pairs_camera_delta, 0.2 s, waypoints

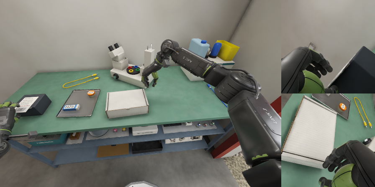R 58 -49 619, 15 75 64, -98 2 21, 19, tips 15 30 124, 21 63 125, 4 64 126, -13 64 122, -28 66 109. L -629 89 541, -53 -8 84, 7 99 14, 30, tips 15 -26 124, 21 -70 125, 4 -72 125, -12 -71 122, -28 -73 109. Base. Camera 515, 0 -74 -68

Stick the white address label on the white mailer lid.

R: position x=+0 y=+0 z=+0 grip=-1 thumb thumb_x=+0 thumb_y=+0 thumb_z=+0 index index_x=+0 index_y=+0 index_z=+0 middle middle_x=+0 middle_y=+0 middle_z=+0 ring ring_x=+0 ring_y=+0 ring_z=+0 little little_x=+0 little_y=+0 little_z=+0 | L: position x=+0 y=+0 z=+1 grip=+1 thumb thumb_x=+0 thumb_y=+2 thumb_z=+0 index index_x=+0 index_y=+1 index_z=-1 middle middle_x=+0 middle_y=+1 middle_z=+0 ring ring_x=+0 ring_y=-1 ring_z=+0 little little_x=+0 little_y=+0 little_z=+0 | base forward=+0 left=+0 turn_left=+0.0
